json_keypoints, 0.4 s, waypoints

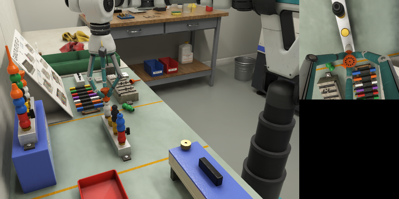R 545 -290 127, 1 -2 -100, 66 -75 2, 8, tips 0 -10 199, 9 6 199, -9 6 199. Base. Camera 796 452 510, -44 -77 -47, -87 50 -1
{"arm": {"points": [543.1, -287.5, 247.0, 535.4, -279.0, 126.7, 554.0, -300.2, 127.3], "thumb": [0.0, -10.2, 198.8], "index": [9.0, 5.7, 199.4], "middle": [-9.0, 5.8, 199.3]}, "base": [0.0, 0.0, 0.000]}

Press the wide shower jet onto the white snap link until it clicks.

{"arm": {"points": [540.3, -284.8, 222.5, 534.0, -276.8, 101.9, 555.1, -300.9, 103.4], "thumb": [0.0, 5.2, 193.6], "index": [-13.9, -7.2, 188.4], "middle": [14.8, -8.1, 187.5]}, "base": [0.1, 0.0, 0.000]}
